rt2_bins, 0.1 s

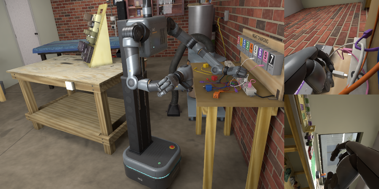R 385 -488 1055, -59 -65 -49, 45 -76 47, 16, tips 17 24 107, 26 69 109, 6 44 75, -13 40 67. L 667 259 940, 90 22 -39, -43 66 -62, 0, tips 13 -41 107, 24 -52 110, 6 -45 63, -14 -43 56. Base. Camera 843 -1242 1438, -54 75 -39, 83 56 -8

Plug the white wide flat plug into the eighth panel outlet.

0 128 128 128 128 128 128 213 128 128 128 128 128 128 128 128 128 128 128 128 128 128 128 126 132 127 255 128 129 128 128 128 128 128 128 128 128 128 128 128 128 128
